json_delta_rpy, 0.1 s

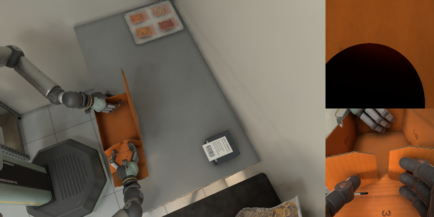R 475 -129 807, 8 94 -34, 100 -8 1, 53, tips 0 -36 145, 23 35 146, 0 35 146, -23 35 147. L 523 109 793, 70 -3 -72, 5 100 0, 3, tips 0 20 144, 23 -1 144, 0 -1 145, -23 -1 144. Base. Camera 546 -430 1929, 14 35 -93, 92 -39 0

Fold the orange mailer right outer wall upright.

{"right": {"position": {"x": 1.0, "y": 4.8, "z": -0.1}, "grip": 0.56, "thumb": {"thumb_x": 0.0, "thumb_y": -5.3, "thumb_z": 0.0}, "index": {"index_x": 0.0, "index_y": 4.1, "index_z": 0.0}, "middle": {"middle_x": 0.0, "middle_y": 3.1, "middle_z": 0.0}, "ring": {"ring_x": 0.0, "ring_y": 3.0, "ring_z": 0.0}}, "left": {"grip": 0.00}}
